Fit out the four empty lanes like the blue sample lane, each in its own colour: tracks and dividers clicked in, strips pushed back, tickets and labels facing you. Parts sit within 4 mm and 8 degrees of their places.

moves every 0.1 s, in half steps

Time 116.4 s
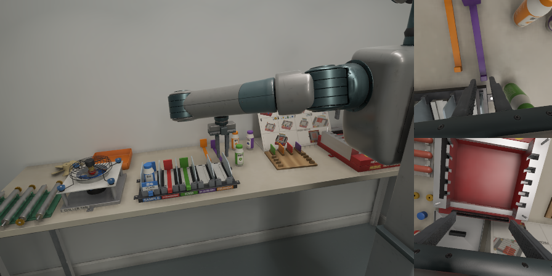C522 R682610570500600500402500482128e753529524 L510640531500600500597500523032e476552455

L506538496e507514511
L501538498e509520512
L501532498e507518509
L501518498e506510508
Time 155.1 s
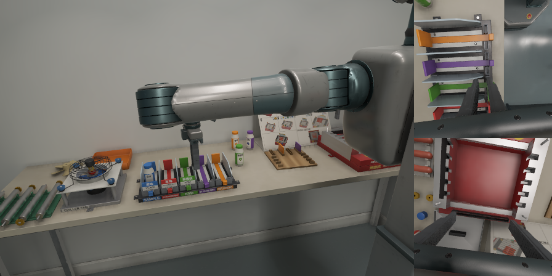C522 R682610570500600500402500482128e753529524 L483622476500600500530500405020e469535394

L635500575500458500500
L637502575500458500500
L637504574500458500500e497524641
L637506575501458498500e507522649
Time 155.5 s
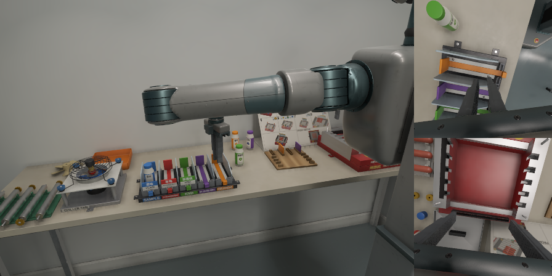C522 R682610570500600500402500482128e753529524 L506623489500600499553500415020e467540415

L637506575501458498500e517518656
L637506575500458500500e530526663
L637506575500458500500e541528663
L639506576500458500500
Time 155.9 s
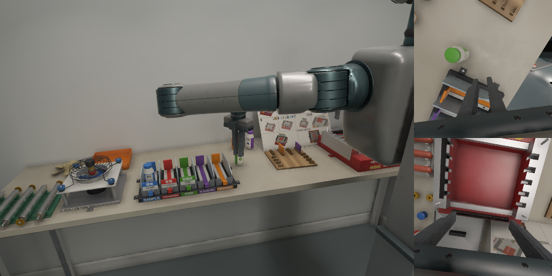C522 R682610570500600500402500482128e753529524 L530624503500600499572499431020e471544443

L637508575503458499500
L637508575503458499500
L637508574503458499500e585526644
L636506573500458500500
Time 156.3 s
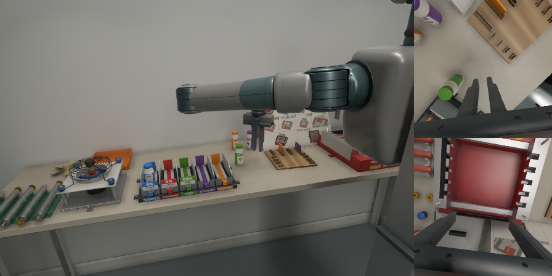C522 R682610570500600500402500482128e753529524 L554626517500600499588500452020e483549470

L637506575500458500500
L637506575500458500500
L635508575502458501500
L635506575502458501500
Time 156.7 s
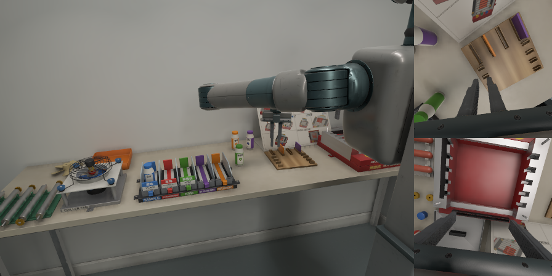C522 R683610570500600500402500482128e753529524 L578628530500600499597500476020e503554492

L635504575503458499500
L629504573503460499500e628510583
L622504568503462499500e624506571
L601502557502468501500e604506553
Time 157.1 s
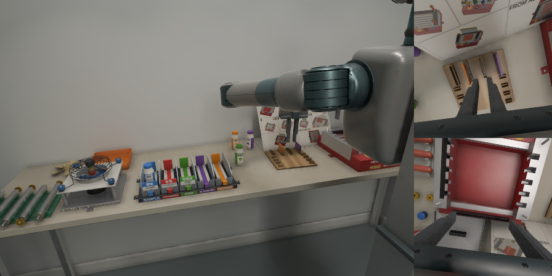C522 R683610570500600500402500482128e753529524 L601629544500600499600500500020e525556507

L571500540502478501500
L539498522503486499500
L516498508503494499500
hold
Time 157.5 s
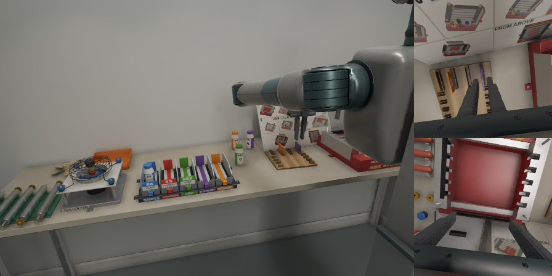C522 R683610570500600500402500482128e753529524 L611629549500600499599500511020e535557512

hold
hold
hold
hold
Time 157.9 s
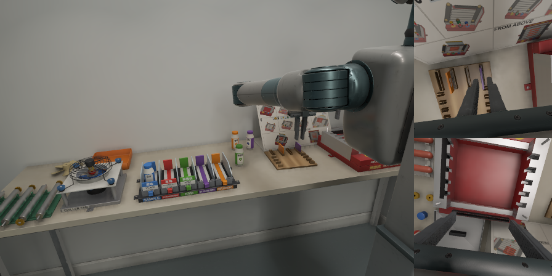C522 R683610570500600500402500482128e753529524 L611629549500600500599500511020e535557512

hold
L495498496
L493500495
hold
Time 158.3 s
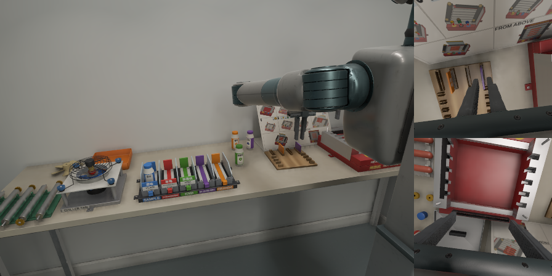C522 R683610570500600500402500482128e753529524 L611629549500600500599500511020e534557512

hold
hold
L499510497
L498522499
L499538497
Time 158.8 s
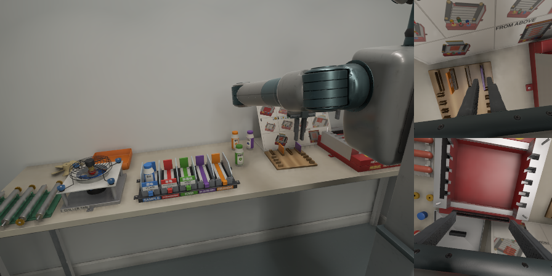C522 R683610570500600500402500482128e753529524 L610631549500600500599500511020e534558511

L499544497
L499542497
L498532499
L499520497
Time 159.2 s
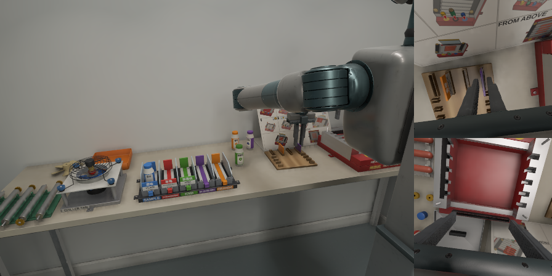C522 R683610570500600500402500482128e753529524 L610638549500600499599500511020e535562511

hold
hold
hold
L499498497500500500480
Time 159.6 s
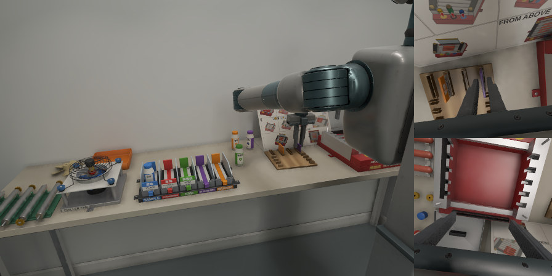C522 R683610570500600500402500482128e753529524 L610640549500600499599500511020e535563510

hold
hold
hold
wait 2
L499480497
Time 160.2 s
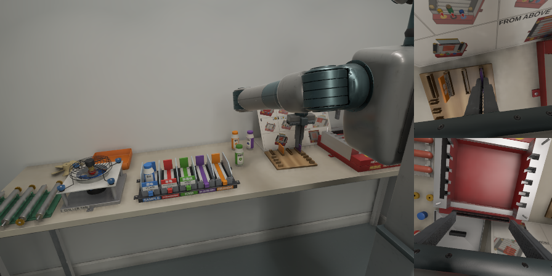C522 R683610570500600500402500482128e753529524 L610640549500600499599500511004e535563511

L497460497
L489426494503502499500
L477400486500508500500
L451390466500518500500
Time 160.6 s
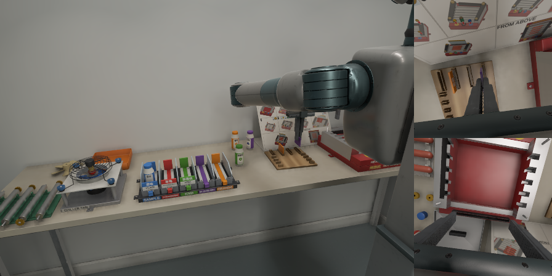C522 R683610570500600500402500482128e753529524 L608627548500600500600500508004e532557511

L421400447498528499500
L392432428498538499500
L372462417498544499500
L363484412497548501500
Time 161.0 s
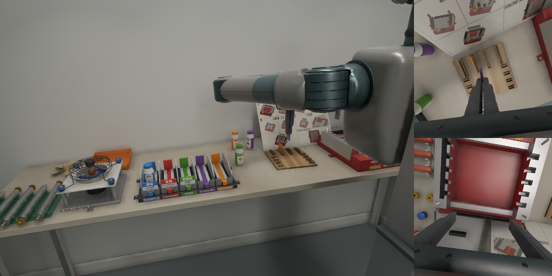C522 R683610570500600500402500482128e753529524 L590615536500600501599500486004e515549503

L362494409497548501500e378486402
L362500409497548501500e381488391
L362502409498548499500e384486377
L364500410498548499500
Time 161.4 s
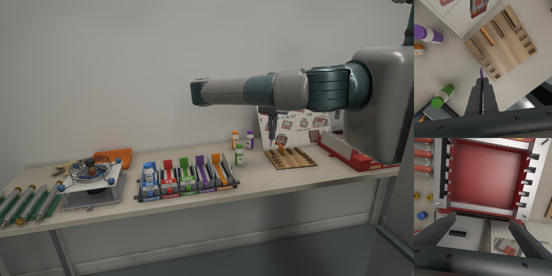C522 R683610570500600500402500482128e753529524 L566615521501600500590500457004e493547484

L364500410500548500500
L364500410499548502500
L364500410499548502500
L366498411497548501500
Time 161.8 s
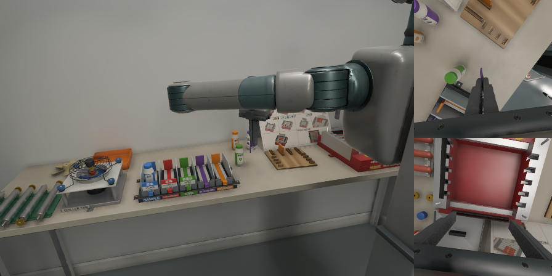C522 R682610570500600500402500482128e753529524 L542615506500600500574500433004e476544457

L366498411497548501500
L365498413499548502500
L367498413500550500500
L368498411500550500500
